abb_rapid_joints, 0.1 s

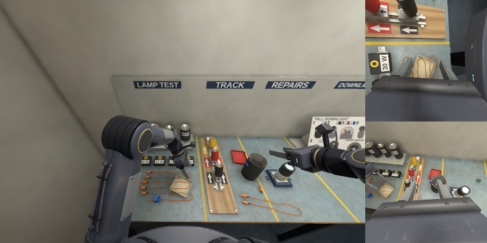R joints 8 -25 -21 116 12 44 124, 360 -383 382, 72 15 -67, 21 -98 0, 55. L joints -37 50 -25 95 33 60 82, 411 -30 145, -30 -40 -86, -95 16 26, 72. Torso joints 529. Base. Camera 58 -1 774, 78 0 -63, 0 -100 0
T_ROB_R: MoveAbsJ [7.7,-25.0,-21.2,116.1,11.7,44.1,123.7], vmax, fine, tool0;
T_ROB_R: g_MoveTo 54.7;
T_ROB_L: MoveAbsJ [-36.7,49.6,-25.2,94.6,33.4,60.1,82.0], vmax, fine, tool0;
T_ROB_L: g_MoveTo 72.4;
Set_torso [528.7];
Set_base [0.0,0.0,0.0];

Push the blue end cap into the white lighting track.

T_ROB_R: MoveAbsJ [7.7,-25.0,-21.1,116.1,11.7,44.1,123.7], vmax, fine, tool0;
T_ROB_L: MoveAbsJ [-37.0,45.1,-27.8,103.5,28.6,54.3,76.2], vmax, fine, tool0;
Set_base [0.0,-0.1,0.0];
